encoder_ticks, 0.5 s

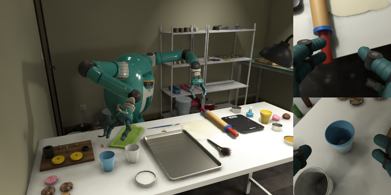R joints 109 118 -125 116 45 -88 -137, 273 -698 137, -7 -80 -60, -97 18 -13, 87, tips 0 -53 145, 12 52 146, -12 51 146. L joints 92 60 -79 107 -90 47 -85, 506 38 129, 26 -52 -82, -89 -45 0, 44, tips 0 31 146, 12 -30 146, -12 -30 147. Torso joints 473. Base. Camera 818 -1475 652, -41 85 -33, 91 42 -3
3291,3385,629,3370,2561,1052,486,87,0,-53,145,12,52,146,-12,51,146,3100,2727,1153,3271,1020,2580,1085,44,0,31,146,12,-30,146,-12,-30,147,473,0,0,2048

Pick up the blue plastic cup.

3251,3390,623,3384,2504,1084,387,88,0,-53,145,12,52,146,-12,52,146,3100,2727,1153,3271,1020,2580,1084,44,0,32,146,12,-30,146,-12,-31,146,473,0,0,2048
